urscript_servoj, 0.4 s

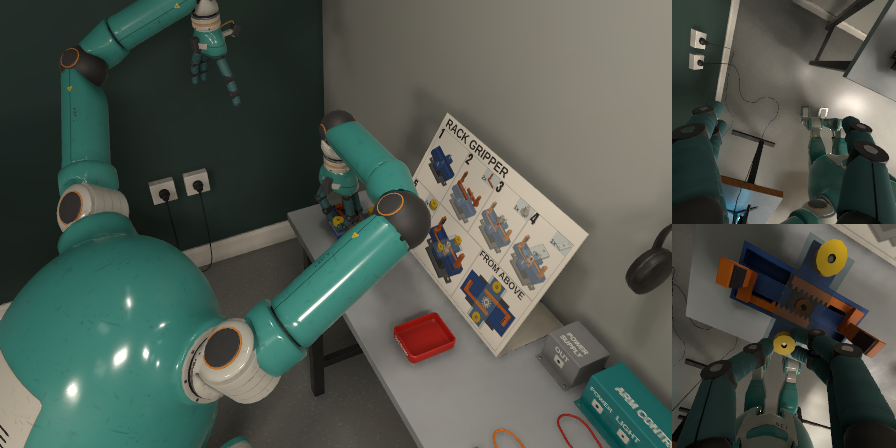R joints 148 46 -95 89 117 -84 151, 521 -13 87, -1 0 -100, 16 -99 0, 17, tips 0 -20 146, 12 15 147, -12 15 147. L joints 170 87 -103 82 -63 115 -59, 491 360 270, 0 0 -100, 0 -100 0, 126, tips 0 75 145, 12 -74 147, -12 -74 147. Torso joints 268. Base. Camera -137 -699 946, 51 53 -68, 72 -69 0
servoj([2.5814, 0.8098, -1.6520, 1.5519, 2.0343, -1.4701, 2.6329]) # right
rq_move(220) # right
set_thumb([0.000, -0.020, 0.146]) # right
set_index([0.012, 0.015, 0.147]) # right
set_middle([-0.012, 0.015, 0.147]) # right
servoj([2.9600, 1.5215, -1.8044, 1.4373, -1.1061, 2.0101, -1.0365]) # left
rq_move(0) # left
set_thumb([0.000, 0.075, 0.145]) # left
set_index([0.012, -0.074, 0.147]) # left
set_middle([-0.012, -0.074, 0.147]) # left
set_torso([0.268])
set_base([0.000, 0.000, 0.0000])

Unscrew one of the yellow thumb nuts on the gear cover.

servoj([2.5139, 0.8127, -1.5458, 1.5565, 1.9706, -1.5379, 1.8411]) # right
rq_move(255) # right
set_thumb([0.000, 0.000, 0.138]) # right
set_index([0.012, 0.003, 0.141]) # right
set_middle([-0.012, 0.004, 0.142]) # right
servoj([2.9617, 1.5202, -1.8036, 1.4362, -1.1058, 2.0119, -1.0356]) # left
